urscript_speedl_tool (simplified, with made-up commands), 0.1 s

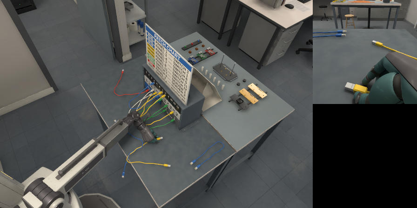R 7 1385 731, 57 81 15, 25 0 -97, 1, tips 18 38 123, 15 72 123, 6 36 87, -8 31 78, -18 32 70. Base. Camera 1400, 0 80 59, 100 0 0

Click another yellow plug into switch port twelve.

speedl(in_tool([0.000, 0.000, 0.000, 0.00, 0.00, 0.00]), a=5)
rq_move(255)
set_thumb([0.011, 0.087, -0.040])
set_index([0.010, -0.097, -0.020])
set_middle([0.000, -0.010, -0.020])
set_ring([0.000, -0.004, -0.028])
set_little([0.007, -0.005, -0.019])
set_base([0.000, 0.000, 0.00])
